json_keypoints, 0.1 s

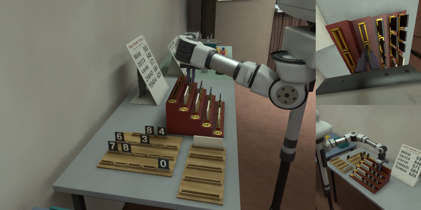R 486 -553 173, 1 0 -100, -98 21 0, 12. Base. Camera 627 780 664, 3 -90 -43, -100 -1 -4
{"arm": {"points": [485.0, -553.9, 293.2, 501.1, -556.8, 173.3, 470.1, -550.0, 173.2]}, "base": [0.0, 0.0, 0.000]}

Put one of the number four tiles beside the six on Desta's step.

{"arm": {"points": [485.4, -554.0, 292.3, 503.8, -557.5, 172.4, 467.7, -549.5, 172.3]}, "base": [-0.2, 0.1, 0.000]}
